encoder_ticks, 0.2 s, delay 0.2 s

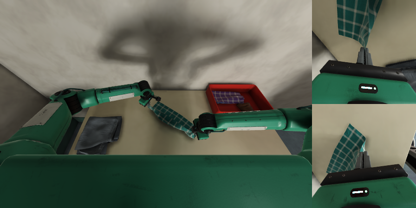R joints 69 58 -112 131 -135 73 170, 369 -256 157, 12 -8 -99, -99 -10 -11, 2. L joints 64 25 -89 90 60 -75 -56, 591 58 154, 13 -5 -99, -81 57 -13, 2. Torso joints 836. Base. Head 0 54. Camera 128 -1 816, 58 0 -82, 0 -100 0
2830,2703,773,3541,515,2881,3981,2,2772,2328,1038,3075,2729,1195,1406,2,836,0,0,2048,2048,2668

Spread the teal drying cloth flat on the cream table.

2655,2673,867,3543,387,2947,4017,2,2727,2380,1020,3129,2669,1252,1429,3,835,0,0,2048,2047,2668
